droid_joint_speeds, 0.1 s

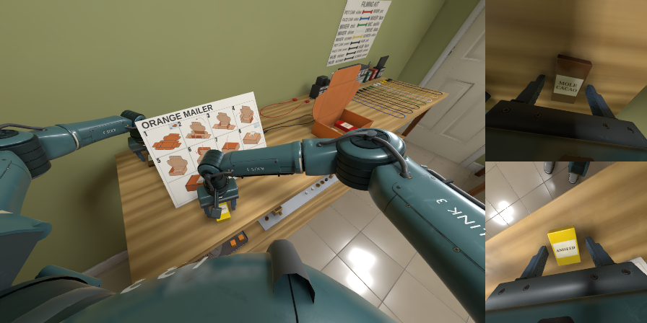R joints 86 -13 -109 77 -90 72 -120, 361 145 20, -1 0 -100, -51 86 0, 73. L joints 78 57 -96 58 -97 63 -138, 554 524 17, 18 16 -97, -60 80 2, 79. Torso joints 476. Base. Head 12 44. Camera 110 17 507, 70 15 -70, 21 -98 0

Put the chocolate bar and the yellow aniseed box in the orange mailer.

[0.00, 0.00, 0.00, -0.01, 0.00, 0.00, -0.01, 0.34, 0.00, -0.01, 0.00, -0.02, 0.00, 0.00, -0.01, 0.28, 0.000, 0.000, 0.000, 0.00, 0.00, 0.00]
